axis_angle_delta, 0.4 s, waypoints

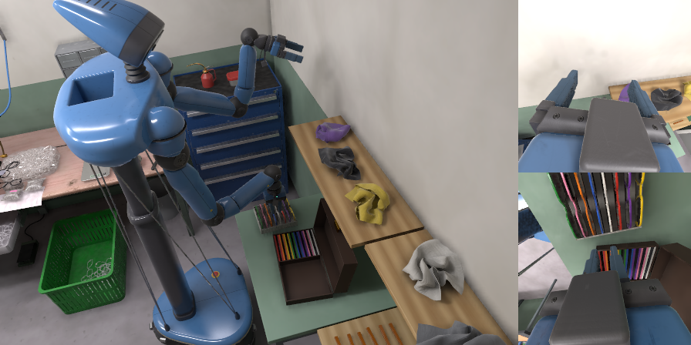R 443 -45 144, 0 -1 -100, 100 -4 0, 22. L 675 234 743, 87 -32 -37, -35 -94 0, 94. Base. Camera 167 -1257 1463, 13 74 -66, 96 -26 -9

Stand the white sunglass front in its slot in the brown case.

right position: 1.7 5.9 -4.0; rotation: 0.41 -0.36 0.84 0.7; gripper: 1.7
left position: 0.0 0.0 0.0
base: 0.0 0.0 0.0
